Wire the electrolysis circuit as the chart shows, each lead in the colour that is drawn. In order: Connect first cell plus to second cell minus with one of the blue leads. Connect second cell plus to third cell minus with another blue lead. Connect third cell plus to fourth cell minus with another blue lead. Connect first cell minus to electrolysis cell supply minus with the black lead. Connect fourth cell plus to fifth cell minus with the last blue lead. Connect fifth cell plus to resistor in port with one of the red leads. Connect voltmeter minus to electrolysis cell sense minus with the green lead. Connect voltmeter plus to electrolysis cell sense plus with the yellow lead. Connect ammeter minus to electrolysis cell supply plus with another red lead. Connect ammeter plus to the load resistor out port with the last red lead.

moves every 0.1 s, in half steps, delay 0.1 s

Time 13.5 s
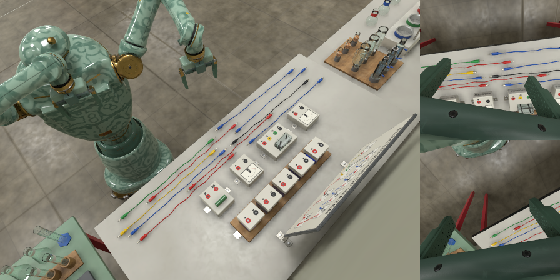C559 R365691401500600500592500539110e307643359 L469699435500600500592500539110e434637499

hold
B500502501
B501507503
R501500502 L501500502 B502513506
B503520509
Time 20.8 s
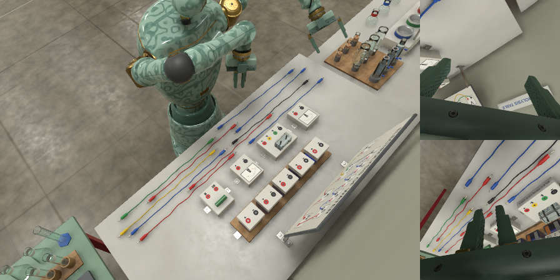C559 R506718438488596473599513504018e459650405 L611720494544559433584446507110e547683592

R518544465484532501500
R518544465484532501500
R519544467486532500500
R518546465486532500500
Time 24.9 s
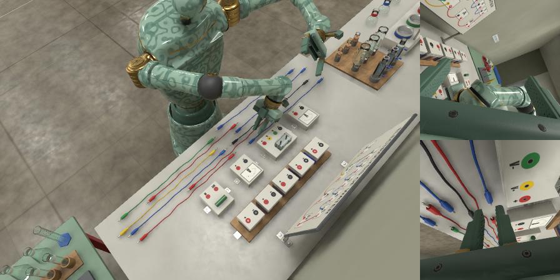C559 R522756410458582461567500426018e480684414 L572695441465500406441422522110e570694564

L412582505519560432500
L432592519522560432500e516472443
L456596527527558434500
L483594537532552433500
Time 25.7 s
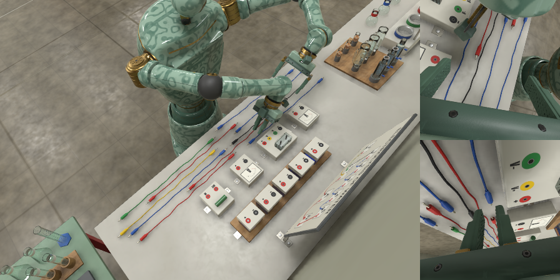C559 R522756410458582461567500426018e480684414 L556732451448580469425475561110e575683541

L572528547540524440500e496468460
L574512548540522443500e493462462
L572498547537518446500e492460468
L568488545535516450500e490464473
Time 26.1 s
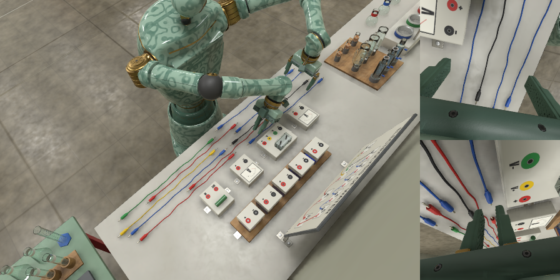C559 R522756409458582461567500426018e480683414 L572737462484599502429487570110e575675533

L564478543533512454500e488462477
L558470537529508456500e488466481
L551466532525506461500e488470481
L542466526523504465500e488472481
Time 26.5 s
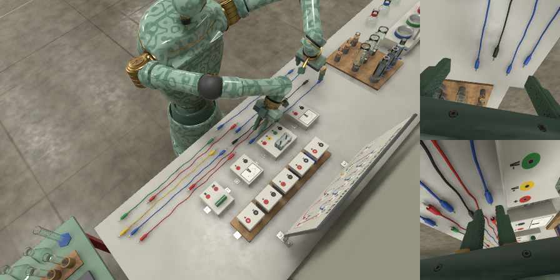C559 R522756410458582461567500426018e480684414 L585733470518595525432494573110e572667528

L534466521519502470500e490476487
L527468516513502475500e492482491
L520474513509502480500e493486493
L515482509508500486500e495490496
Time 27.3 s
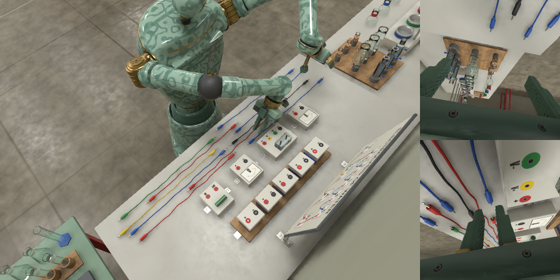C559 R522756410458582461567500426018e480684414 L594724476542582539432500574110e569660525

L506524506500500500460
L513552513500500500460
L518574517500502500460
L518584517500502500460
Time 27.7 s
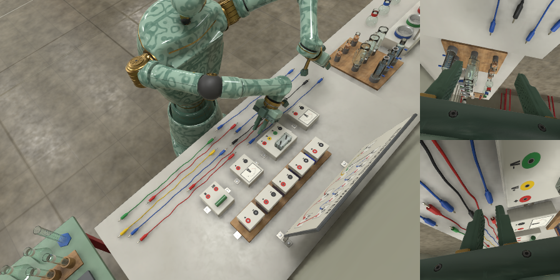C559 R522756410458582461567500426018e480684414 L596732477542582539432500574070e571664525

L517586516500500500460
L514584515498500501479
L511574510
L506558506
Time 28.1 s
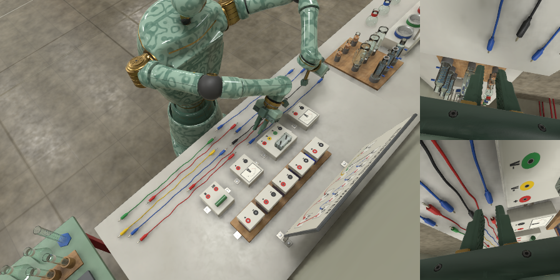C559 R522756409458582461567500426018e480683414 L600750481542582539433499574018e574674526

L502530503
L498508501
hold
hold
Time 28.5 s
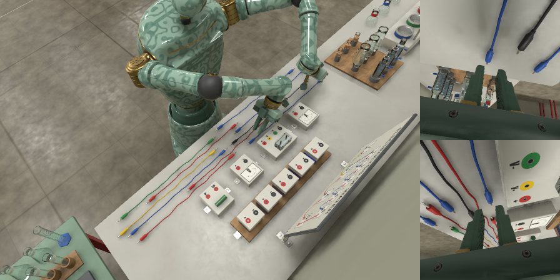C559 R522756409458582461567500426018e480683414 L601756481542582539433500574018e575679525

hold
hold
hold
L498496501
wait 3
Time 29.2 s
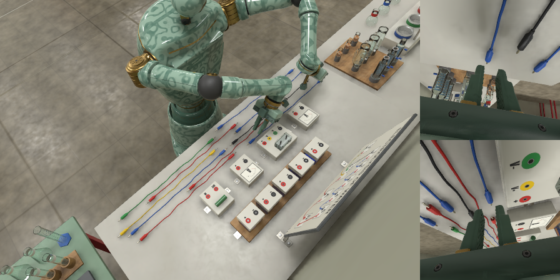C559 R522756410458582461567500426018e480684414 L600756481542582539433500574018e575679525

R492510498493500493500 L506514506
R482522494484500486500 L512530509
R481528493484502486500 L515536509
R483526492488502489500 L515532509
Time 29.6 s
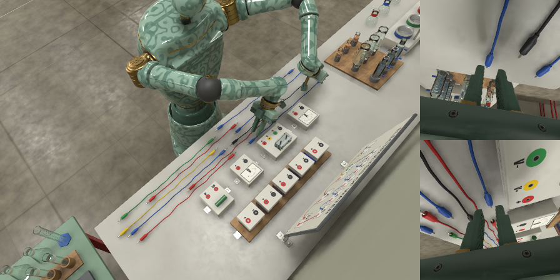C559 R519760409463581455567490426018e479684411 L602760482542582539433500574018e576681525

R486522490 L512526509
R489520490 L508520509
R491520489 L507516507
R491516489 L507514507
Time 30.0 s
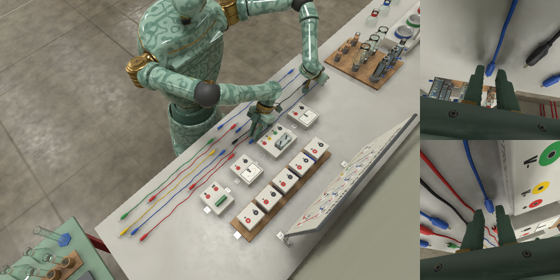C559 R517765406466581453566485427018e477686408 L605766484542582539433500574018e576684526

R494510494506500506500 L503508505
R497506499512500511500 L501502502
R498504501515500512500
R498504501515500512500
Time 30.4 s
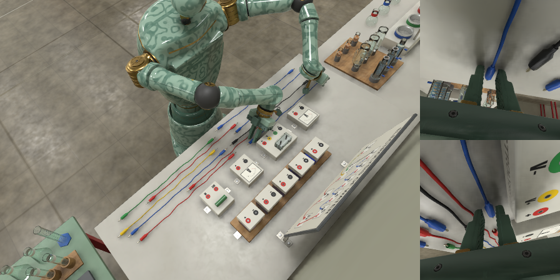C559 R516767405461582457567493426018e477688407 L606768485542582539433500574018e576686526

R499502503
R499500503
hold
hold
hold
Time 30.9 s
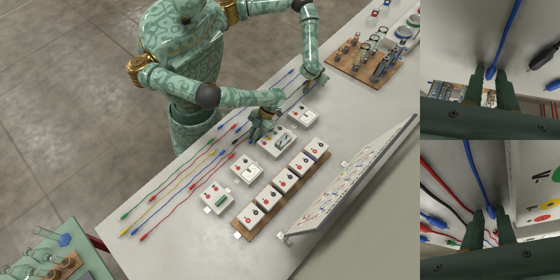C559 R516768406457582461567500426018e477689408 L606768485542582539433500574018e576686526

hold
R501500502 L498500501
R502502503500500500482 L498502501502500499482
hold
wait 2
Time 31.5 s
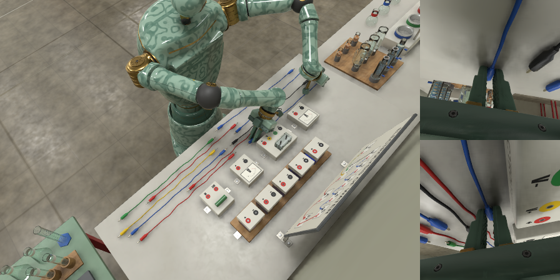C559 R516768406457582461567500426010e478690409 L606768485543582539433500574010e576686526

R498494501502500499500 L498494501498500501500
R498466501506502494500 L494468499494496506500
R499436503510504489500 L492436495489494512500
R499418503512506485500 L490418495485494514500
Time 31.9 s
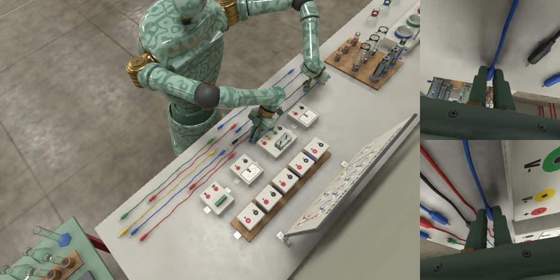C559 R516764406460584464566500425010e477687407 L605764485540584537431500573010e576684527

R499414503514506484500 L488416496485494514500
R498414504516506483500 L487416494486492516500
R498416504516508481500 L485418491484490517500
R495420503517510478500 L477420486479490520500
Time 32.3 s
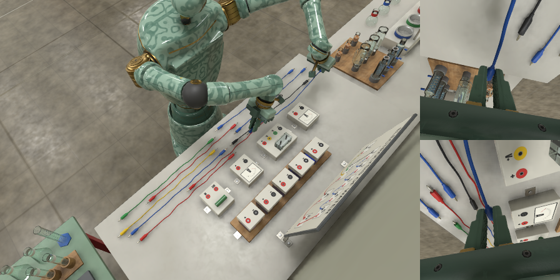C559 R516745407470592475563500422010e468675399 L603745483528592528428500569010e575676536

R494424501517510475500e443480453 L471424483475490520500
R494430501519510474500e441488454 L466430479473488521500
R493436500519510474500 L465436474475488520500
R497440499518510472500 L466442472473488521500
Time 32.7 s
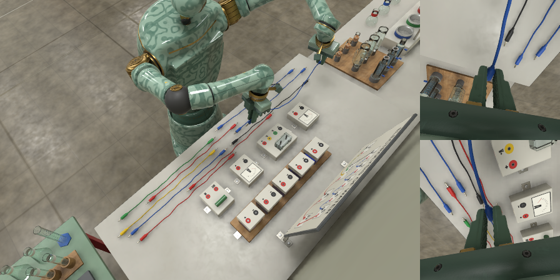C559 R515729407487599490556499417010e456669389 L597729479512599512422502563010e573672542

R502446496519510470500 L467448466473490521500
R510454489519510470500 L470454455472490520500
R517462482517510471500 L471462442472488520500
R525470480517510471500 L473472434471488518500
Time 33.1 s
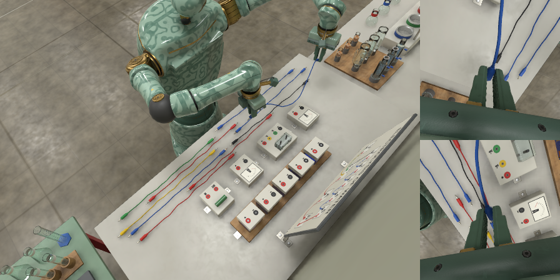C559 R517718405509600504550499413010e444669382 L590718470496600492417502556010e573672544

R530476477516510469500 L475478429471490518500
R536482471514510470500 L476484419468490517500
R541488468513510468500 L477490410468490517500
R548494463515510467500 L479496405469488514500
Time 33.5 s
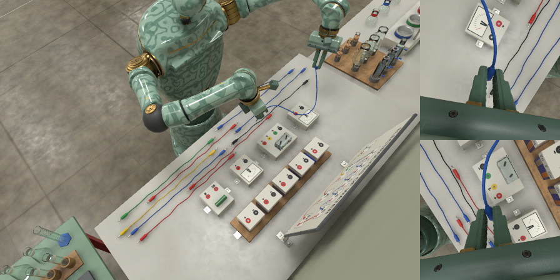C559 R524714399531594513543499410010e438675377 L585714453485594470413501549010e574675540

R550496460513510468500 L480498399469488514500
R553496456513512468500 L480500392467490516500
R555496456513510468500 L481500389469490514500
R560498456512510469500 L483500388470490512500
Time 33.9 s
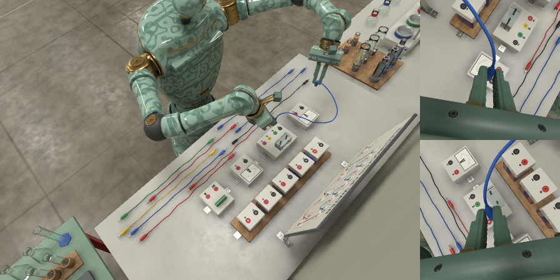C559 R535713390554582519535499406010e436685375 L581713431477582448409501541010e576680530

R560498456509510473500 L483500388471490511500
R560498456509508476500 L484500387475490509500
R561498455507508477500 L484498387478492506500
R561498455505508481500 L486498386480492505500
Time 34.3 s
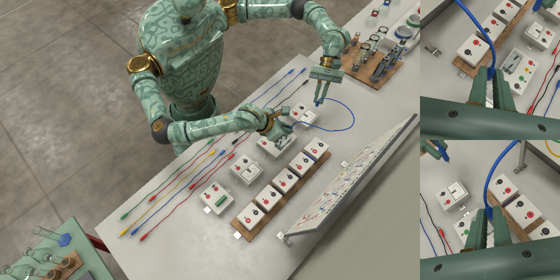C559 R549713381569569521529501404010e440692376 L578713407475569432406500534010e575686516

R563498457504506483500 L488500390483492503500
R560506460502506485500 L491506398485494502500
R551514464502504487500 L494514410487494501500
R535530473502504492500 L500530439491496501500
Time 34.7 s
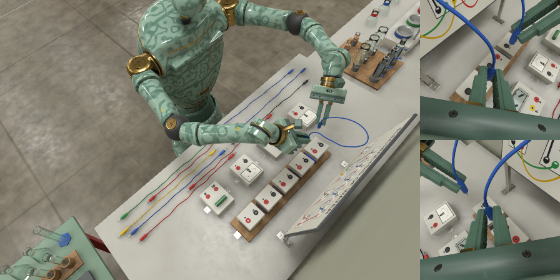C559 R561714371578560520524500403010e450696381 L576714384476560424405499530010e569690497

R522542486 L503542470
R511530495499500498500 L503530489497500499500
hold
hold
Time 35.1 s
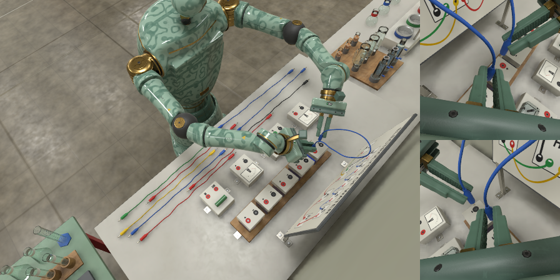C559 R566721367580557519523500403010e456699385 L576721378476557422404499529010e564695489

hold
hold
hold
R499496503
hold
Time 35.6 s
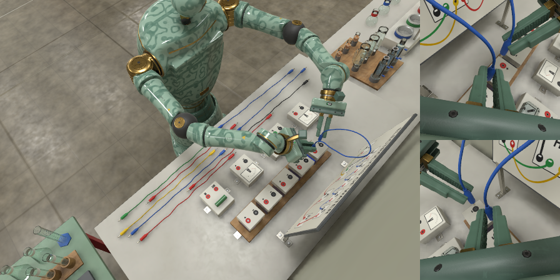C559 R566721368580557519523500403010e456699385 L576721378477558422404500529010e564695489

R499496503
hold
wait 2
R497524499 L503520501
R494550499 L506540499
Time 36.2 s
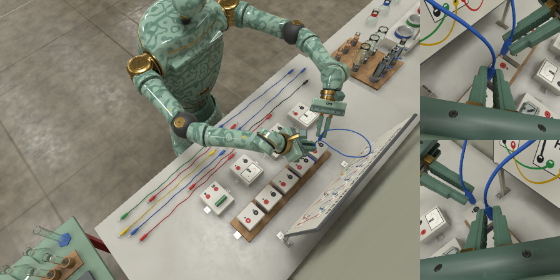C559 R566721368580557519524500403010e456699385 L576721378477558422404500529010e564695489

R495562496 L506550499
R495554496 L504542500
R496532500 L503524501
hold
